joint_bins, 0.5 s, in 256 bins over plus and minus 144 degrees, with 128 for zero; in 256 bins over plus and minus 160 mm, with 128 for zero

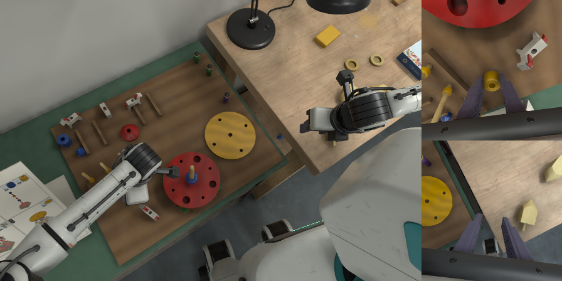R joints 113 44 -100 133 92 -88 107, 367 -169 153, 24 -9 -97, -34 -94 0, 42. L joints 98 65 -112 123 73 -91 -36, 377 361 35, 3 32 -95, -99 10 0, 33. Torso joints 339. Base. Camera 177 234 871, 31 -17 -94, -31 -95 7

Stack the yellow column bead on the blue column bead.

128 128 128 128 128 128 128 84 131 122 134 124 141 119 149 45 128 128 128 128
